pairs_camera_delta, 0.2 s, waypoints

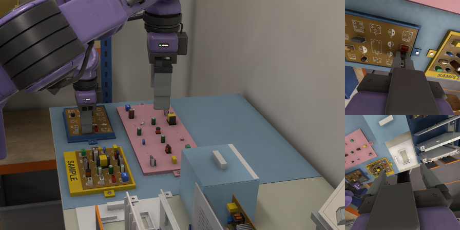R -24 -44 935, -4 90 44, 9 44 -89, 94. L -245 34 1401, -4 90 44, 28 43 -86, 13. Base. Camera 1484, 4 -90 -44

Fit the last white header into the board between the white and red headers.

R: position x=+0 y=+0 z=+0 | L: position x=+0 y=+0 z=+0 grip=+15 | base forward=+0 left=+0 turn_left=+0.0
